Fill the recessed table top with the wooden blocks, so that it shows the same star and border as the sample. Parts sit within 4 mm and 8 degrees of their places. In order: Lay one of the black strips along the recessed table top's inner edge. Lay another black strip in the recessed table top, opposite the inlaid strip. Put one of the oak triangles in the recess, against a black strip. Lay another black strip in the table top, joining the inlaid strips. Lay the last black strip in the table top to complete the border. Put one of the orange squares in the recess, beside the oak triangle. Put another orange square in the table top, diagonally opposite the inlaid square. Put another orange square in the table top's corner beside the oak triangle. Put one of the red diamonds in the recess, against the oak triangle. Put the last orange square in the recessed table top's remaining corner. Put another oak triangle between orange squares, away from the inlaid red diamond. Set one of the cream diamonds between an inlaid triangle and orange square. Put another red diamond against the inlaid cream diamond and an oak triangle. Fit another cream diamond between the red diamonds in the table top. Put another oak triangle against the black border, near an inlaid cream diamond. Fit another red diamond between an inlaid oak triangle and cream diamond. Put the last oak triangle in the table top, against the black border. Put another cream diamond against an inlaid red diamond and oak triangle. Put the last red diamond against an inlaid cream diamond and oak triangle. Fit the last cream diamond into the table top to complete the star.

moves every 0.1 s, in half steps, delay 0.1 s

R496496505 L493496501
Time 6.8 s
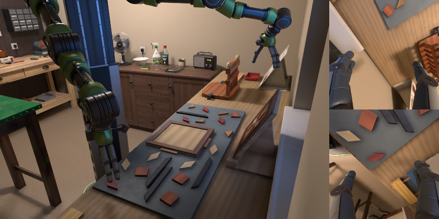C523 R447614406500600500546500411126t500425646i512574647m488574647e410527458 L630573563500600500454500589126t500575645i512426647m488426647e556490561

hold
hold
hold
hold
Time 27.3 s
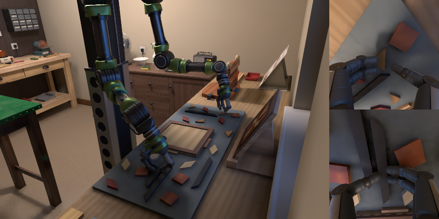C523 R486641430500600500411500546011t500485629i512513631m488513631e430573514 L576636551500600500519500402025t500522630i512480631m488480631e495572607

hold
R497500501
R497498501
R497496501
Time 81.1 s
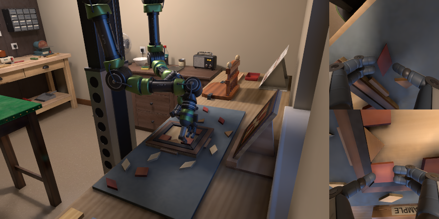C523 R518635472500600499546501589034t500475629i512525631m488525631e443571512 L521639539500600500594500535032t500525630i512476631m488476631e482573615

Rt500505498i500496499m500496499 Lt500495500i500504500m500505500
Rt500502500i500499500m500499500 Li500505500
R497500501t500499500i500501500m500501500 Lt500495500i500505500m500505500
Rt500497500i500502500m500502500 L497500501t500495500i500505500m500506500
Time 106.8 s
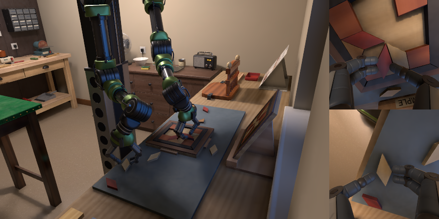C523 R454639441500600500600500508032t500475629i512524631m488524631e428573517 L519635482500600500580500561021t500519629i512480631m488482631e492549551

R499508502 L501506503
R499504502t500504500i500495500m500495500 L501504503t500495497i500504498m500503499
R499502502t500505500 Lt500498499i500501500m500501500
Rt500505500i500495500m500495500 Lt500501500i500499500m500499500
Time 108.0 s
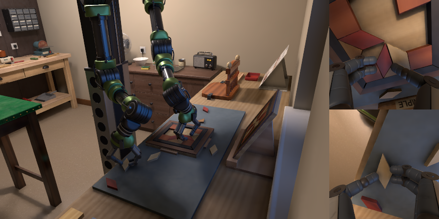C523 R454641441500600499600500508021t500481628i512520631m488519631e429573517 L519637482500600500580500561027t500522629i512478631m488479631e492548550

R498494504t500505498i500495498m500495498 L499496502
R499492502 L499492502
R499480502 L498480504m500499500
R501466503496502498500 L500468504498502499500
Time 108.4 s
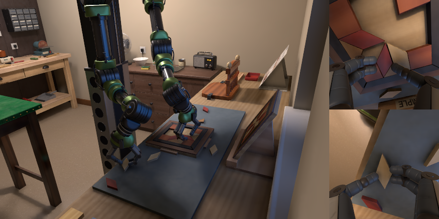C523 R454640441500600500600500508021t500481628i512519630m488518630e429573517 L519636481500600501580500561027t500523629i512478631m488479631e492548550

R505446509483510493500 L505454513498506499500t500500501
R511432516471520487500 L512438523500510500500t500505501i500496500m500495500
R518436523464536478500 L520408539500516500500t500513504i500488503m500487503
R527446529464548473500 L527376553500524500500t500520515i500480515m500480515
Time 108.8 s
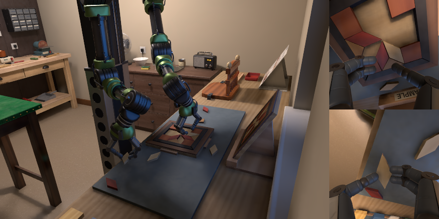C523 R455632442504599489600496501021t500481628i512519630m488518630e426572521 L520628483500600500582500558032t500525630i512476631m488476631e492553555

R533462534469560465500 L536374568500530500500t500519515i500484514m500484514
R543474538475572457500 L545412582500536500500
R548486540483582447500 L552456592502542501500i500495504m500495504
R552494542497586446500 L556486598503546499500t500502501
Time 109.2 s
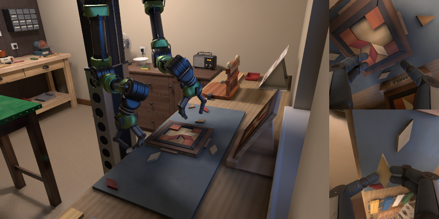C523 R462626447516593468591474469021t500481628i512519630m488518630e420571529 L527610494500600499591500542071t500546645i512458645m488458645e492561569

R554500543511586448500 L558496599501548498500i500497501
R556500542522586449500 L558498599501548498500m500499500
R556500542531586452500 L560498600501546498500
R556496542537586455500 L560498600501546498500
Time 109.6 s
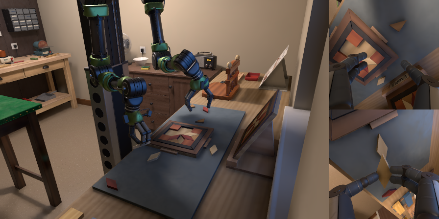C523 R470625452524589461560455434021t500481628i512519630m488518630e417570533 L535609508500600500598500520075t500547645i512455646m488454647e491568585

R557496540542586464500 L558500599500546500500
R557500540550588476500 L556500598498546499500
R560506539556590487500 L556498598498546499500
R560512537558592501500 L554498593499544497500
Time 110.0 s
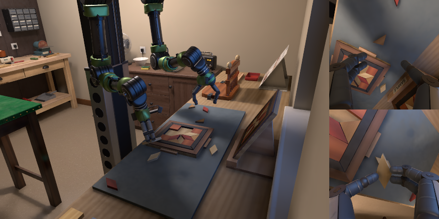C523 R480625459526591468510465407021t500481628i512519630m488518630e419571532 L545609524499600500600501493075t500547645i512454646m488454647e489572600

R562516538557594509500 L549498584501540498500
R562516538548596514500 L540500569501534498500
R560514539539596515500 L529500554501526498500
R559510540528598512500 L519498537499518497500
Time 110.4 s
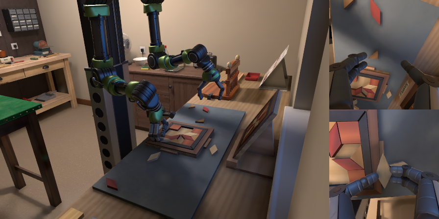C523 R491628466508599490453495412021t500481628i512519630m488518630e423572524 L554609539500600500595500468075t500547645i512454646m488454647e485573609

R559506540518598508500 L511498524
R558504542511598505500 L505498513500504500500
R557502540504598500500 L501498507500502500500
R555502539501594498500
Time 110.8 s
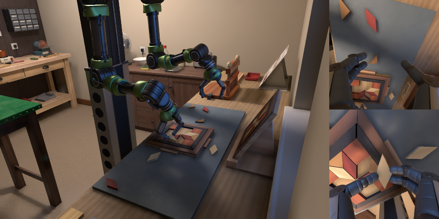C523 R500629473499600499413499451021t500481628i512519630m488518630e422572523 L557609543500600500592500462075t500547645i512454646m488454647e483573612

R550504535499584497500
R542510529499570497500
R533516521499554497500
R522518516499536497500
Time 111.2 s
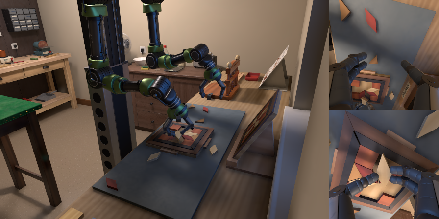C523 R508631478498600500400498495021t500480628i512519630m488518630e418572523 L557609543500600500592500462075t500547645i512454646m488454647e483573612

R513516510499522497500
R507512505499512497500
R501506503
hold
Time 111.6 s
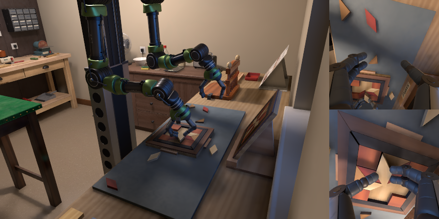C523 R511633480499600500400499509021t500480628i512519630m488518630e418572522 L557609543500600500592500462075t500547645i512454646m488454647e483573612

hold
hold
Rt500506497m500496499
hold
R498500499 L498500499
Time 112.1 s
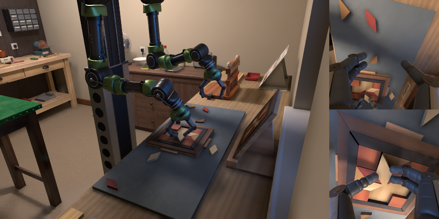C523 R511634480500600499400500509021t500481628i512519630m488518630e417572522 L557609543500600500592500462075t500547645i512454646m488454647e483573612

hold
hold
hold
R499498502501496498500
R498498504501492498500
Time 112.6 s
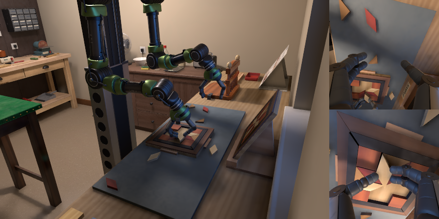C523 R511634480500600499400500509021t500481628i512519631m488518631e417572522 L557609543500600500592500462075t500547645i512454646m488454647e483573612

R498500504
R497504503
R497508501500498500500
R497512501
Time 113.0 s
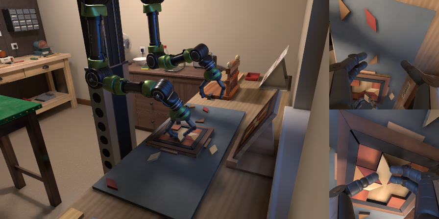C523 R511634480501600500400501506021t500481628i512519631m488518631e417572522 L557609543500600500592500462075t500547645i512454646m488454647e483573612

R500512500
R500510500
R500506500
Rt500505498i500497499m500497499
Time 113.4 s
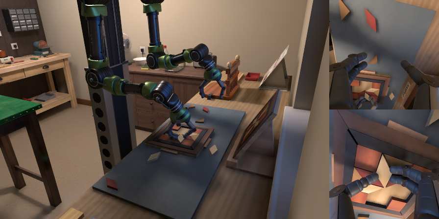C523 R511636480500600500400500505021t500481628i512519631m488518631e418572522 L557609543500600500592500462075t500547645i512454646m488454647e483573612

Rt500502500i500499500m500499500
Rt500499500i500501500m500501500
Rt500497500i500502500m500502500
Ri500503500m500503500
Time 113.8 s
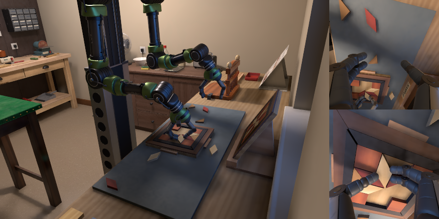C523 R511636480500600500400500505022t500480629i512520631m488519631e418572522 L557609543500600500592500462075t500547645i512454646m488454647e483573612

Rm500504500
hold
Rm500502500
hold
hold
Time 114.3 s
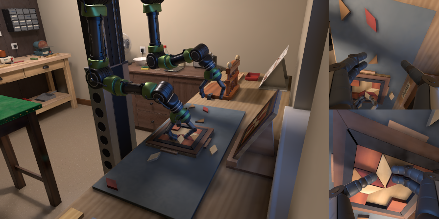C523 R511636480500600500400500505027t500478629i512522631m488522631e418572522 L557609543500600500592500462075t500547645i512454646m488454647e483573612

hold
R499496502
R499494502
R499482502
R496470498t500499501
R492454488500504500500
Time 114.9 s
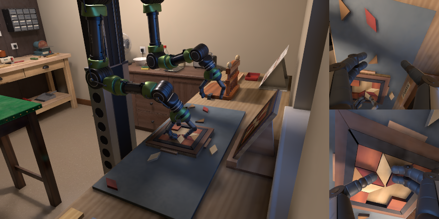C523 R511635480500600500400500505028t500478629i512522631m488523631e418572522 L557609543500600500592500462075t500547645i512454646m488454647e483573612

R484440471500510500500t500495501i500504500m500504500
R468418443500520500500t500487504i500512503m500512503
R453406412500528500500t500480514i500520514m500520514
R441426390500536500500t500481515i500516514m500515514
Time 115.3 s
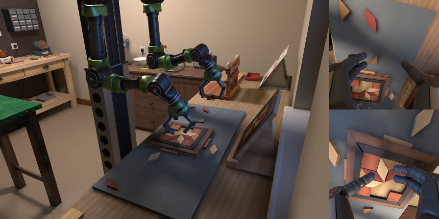C523 R508624474501600500401501512042t500470632i512529633m488529633e418572523 L557609543500600500592500462075t500547645i512454646m488454647e483573612

R435458377500540500500
R432484370499542502500t500494504i500505504m500505504
R432496369499544502500
R434498374499542502500i500503501
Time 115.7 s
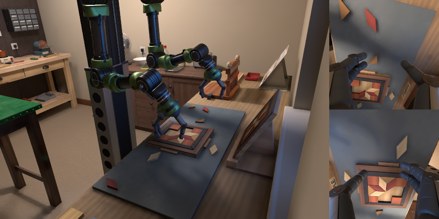C523 R498617453501600500406501534073t500454645i512544646m488543646e422572523 L557609543500600500592500462075t500547645i512454646m488454647e483573612

R439500384499540502500
R447500401499532502500
R455500422499526502500
R469498445497518501500
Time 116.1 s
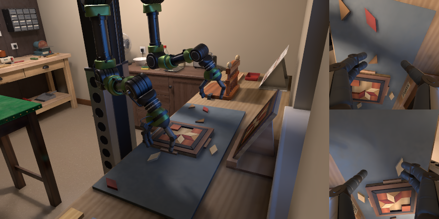C523 R488617435501600501415500553075t500453645i512546646m488545646e428573518 L557609543500600500592500462075t500547645i512454646m488454647e483573612

R480498465497512501500
R490500483
R494500493
R496498498500502500500
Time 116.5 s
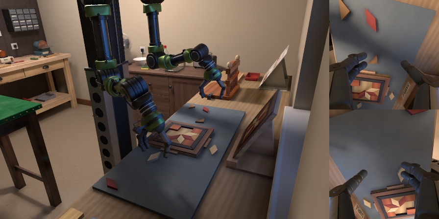C523 R485617429500600500419500559075t500453645i512546646m488545646e430573515 L557609543500600500592500462075t500547645i512454646m488454647e483573612

R498498499
hold
hold
hold
B501494500
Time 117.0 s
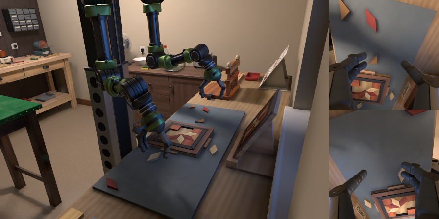C523 R485617428500600500420500559075t500453645i512546646m488545646e430573514 L557609543500600500592500462075t500547645i512454646m488454647e483573612

B503483501
B505471502
B507460502
B509452502
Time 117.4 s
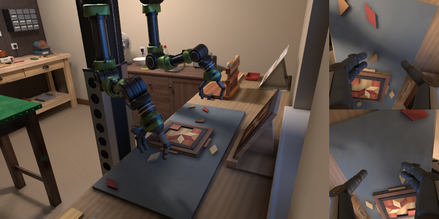C523 R484616423500600499419500559075t500453645i512546646m488545646e428573508 L555610538500600499592500462075t500547645i512454646m488454647e481573605

B510446502
B510443502
B510443502
B510446502
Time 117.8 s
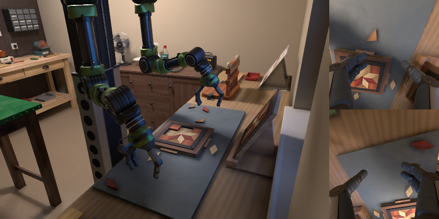C523 R477617399500600500419500559075t500453645i512546646m488545646e421573485 L547609515500600500593500462075t500547645i512454646m488454647e473573583

B509450502
B507457502
B505467502
B504479501
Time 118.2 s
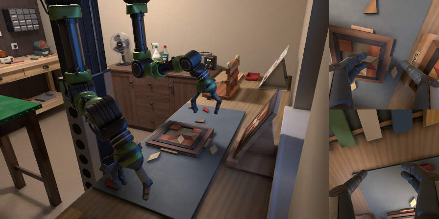C523 R470617378501600500419500558075t500453645i512546646m488545646e414573464 L540609494500600500593500463075t500547645i512454646m488454647e466573562

B502490500
hold
hold
hold
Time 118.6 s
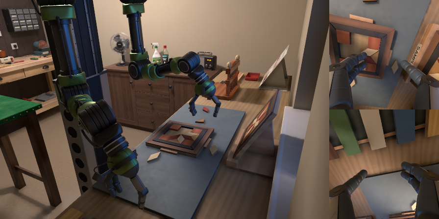C523 R469617373501600500419500558075t500453645i512546646m488545646e412573459 L539609489500600500593500463075t500547645i512454646m488454647e464573557

hold
hold
hold
hold
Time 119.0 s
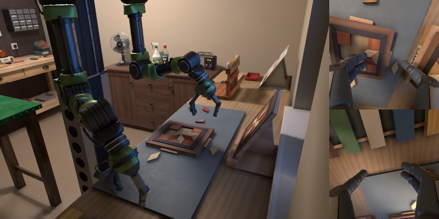C523 R469617374500600500419500558075t500453645i512546646m488545646e413573458 L539609490500600500593500463075t500547645i512454646m488454647e464573557

hold
hold
hold
hold
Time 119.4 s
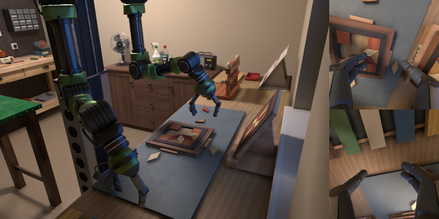C523 R469617373500600500419500558075t500453645i512546646m488545646e413573458 L539609489500600500593500463075t500547645i512454646m488454647e464573557

hold
R494506508500494500500 L498502504500492500500
R490512518500484500500t500505496i500496497m500496496 L499506506500480500500t500496497i500504497m500504497
R481516535500468500500t500514484i500488486m500488485 L499510513500458500500t500487486i500512486m500512486
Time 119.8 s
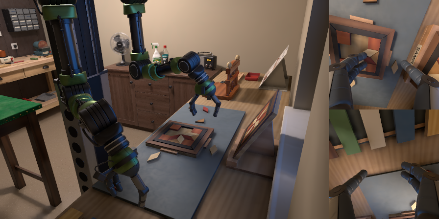C523 R469617373500600500418500557075t500453645i512546646m488545646e413573459 L539609489500600500593500464075t500547645i512454646m488454647e464573557

R470518550500452500500i500487485m500487485 L499510517500436500500t500487485i500513485m500513485
R462520564500440500500t500512489i500489488m500489489 L499510522500420500500t500488488i500511488m500511488
R459520570500434500500t500510496i500490495m500490496 L501510524500412500500t500490495i500510495m500510495
R458520571500430500500t500501499i500501500m500500499 L501510524500408500500t500500499i500499500m500499500
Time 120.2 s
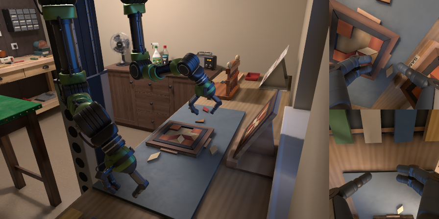C523 R465621381500600500407500537047t500467630i512532632m488531632e410573464 L539611492500600500600500494047t500533631i512468632m488468632e465573556

R458520573500430500500t500503499i500497499m500497499 L501510524500406500500t500495498i500504499m500504499
R458520573500428500500t500502499i500498499m500498499 L501510524497406497500t500499499i500501499m500501499
R458518573500428500500t500506498i500495498m500495498 L501510524496406494500t500495498i500504498m500504498
R458518573500428500500t500501500i500499500m500499500 L500510526489406491500t500497501i500503500m500504500
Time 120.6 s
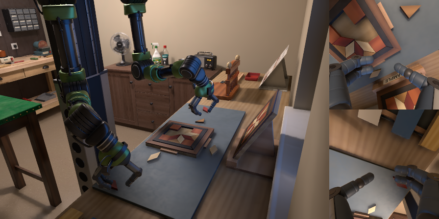C523 R458624392500600500400500497038t500472629i512528631m488527631e407572472 L539613495500600499589500546038t500528629i512473631m488472631e468572552

R457520575503430499500t500502499i500498499m500498499 L500510526484406487500t500499500i500501500m500501500
R458522571503432499500t500500501i500498500m500499501 L500508526475406483500t500496499i500503499m500503499
R463526567502436501500t500502500m500499500 L497506527467406479500t500499500i500501500m500501500
R467532556500446500500t500504499i500497499m500497499 L497504527460406476500t500497499i500502499m500503499
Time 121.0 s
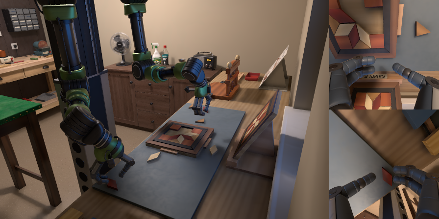C523 R451628404500600500409500458033t500475628i512525630m488525630e405571478 L539615499509599492552502585033t500525629i512475630m488475630e468572552

R474538545502458501500t500499500i500500501m500500501 L496502529454408476500t500500501i500500501m500500501
R480536531502472501500t500499501m500500501 L496500529451410481500t500501501i500501501
R487530520502482501500m500501501 L497500527449412487500
R493520512500490500500 L500502526449414493500
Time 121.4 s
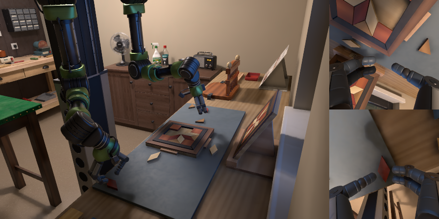C523 R446633412500600500424500435031t500476629i512524631m488524631e404570482 L539616503530593478503522597030t500524629i512476630m488476631e462573559

R496512505500494500500 L500502526451416498500
L500504526453418508500
L498504525456418516500
R499500502 L500506526457418523500
